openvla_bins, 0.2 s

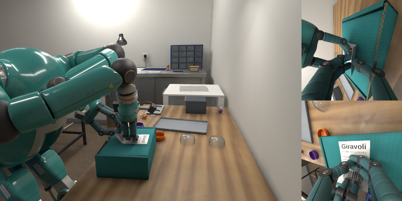R -58 113 699, 6 81 59, -11 59 -80, 0, tips 0 -2 141, 12 2 145, -12 2 144. L -108 97 698, 81 59 4, -57 77 27, 0, tips 0 8 146, 12 -6 145, -12 -5 146. Base. Camera 363, -2 -97 -24

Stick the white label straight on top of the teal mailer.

128 130 128 128 128 128 0 128 127 130 128 129 129 128 130 129 128 128 128 128 128 128 0 128 128 128 128 128 128 128 128 128 128 128 128
